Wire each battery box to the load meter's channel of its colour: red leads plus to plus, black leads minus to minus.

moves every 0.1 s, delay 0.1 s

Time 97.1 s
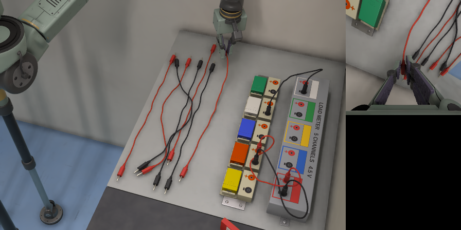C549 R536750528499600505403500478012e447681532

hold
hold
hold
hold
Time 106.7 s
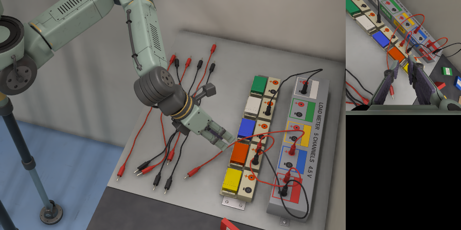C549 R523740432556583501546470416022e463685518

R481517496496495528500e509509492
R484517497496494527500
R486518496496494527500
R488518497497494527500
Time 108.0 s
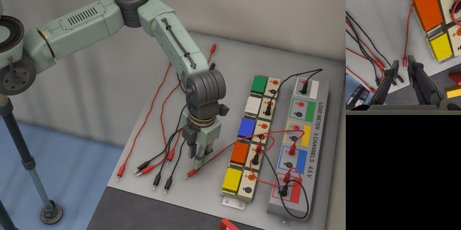C549 R511754430495600496567500426022e471697511

R500513495506500493500
R501513498505500494500
R501514499
R500514500
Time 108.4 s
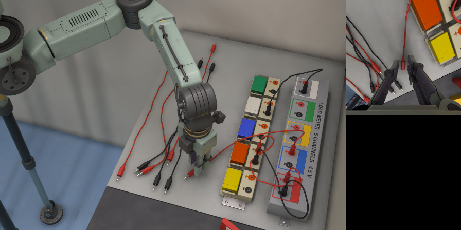C549 R512760428504600504567500426022e472697508

R500512500
R500509500
R500505500e500500500
Re500497499
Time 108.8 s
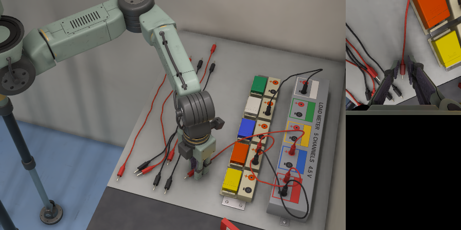C549 R512764428504600503567500426022e472699508

hold
hold
R500502500500500500488
hold
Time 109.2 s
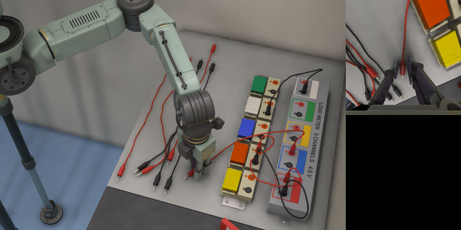C549 R512764428504600503567499426022e472698508

hold
R499502501
hold
hold
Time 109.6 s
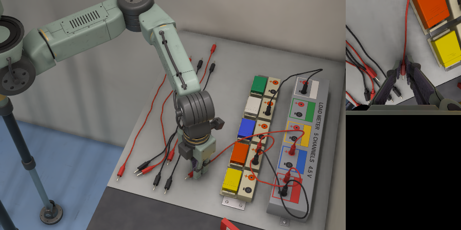C549 R512764428505600503567499426012e472698508

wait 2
R501494503501501498500
R502486505502503495500
R505476506502506487500
R508472508502508480500
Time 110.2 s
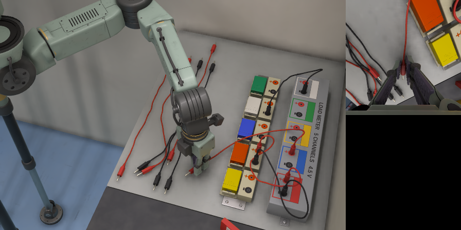C549 R513758429514599504563494423012e470694510

R513470511502509477500e483476519
R518470514501509475500e480478521
R524473518501508475500e477484526
R529476524501508474500
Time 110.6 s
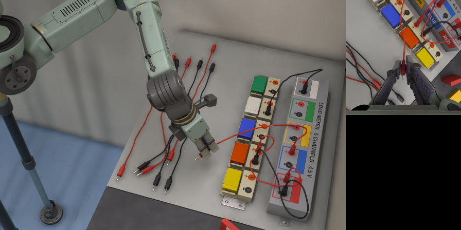C549 R520746436549587503547476415012e462686519

R533482531500506474500
R534486538500506473500
R528489541501507474500
R521491541503509475500
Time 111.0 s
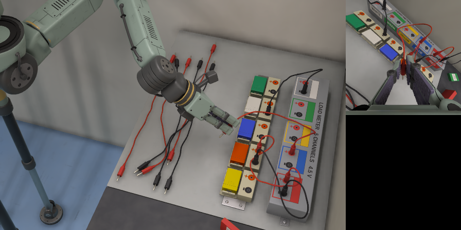C549 R533739450578563497527463411012e449689534

R517493537505512476500
R514497530508513478500
R514502520511513479500
R515507512513513480500
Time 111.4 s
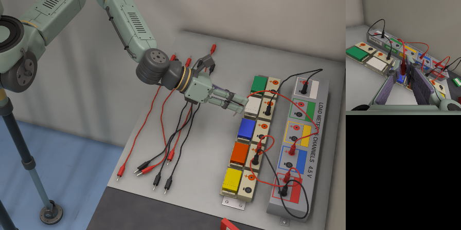C549 R540738463593536487499469405012e434700545

R516511504514513480500
R516513498514513481500
R517514495513511483500
R519513494510508486500
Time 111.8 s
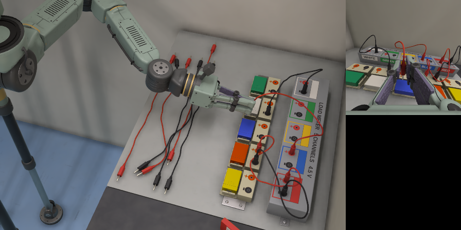C549 R547743464596514475476493403012e431716547

R520510493506505491500
R521508493
R516506495
R511506497
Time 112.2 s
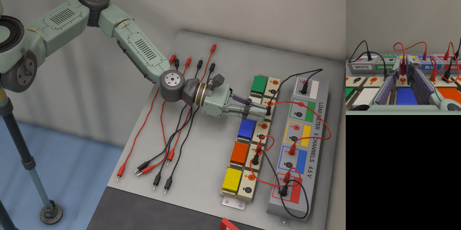C549 R555747461595508471471500404012e436725543

R505504499
R502502500
hold
hold
R500501500499499498500
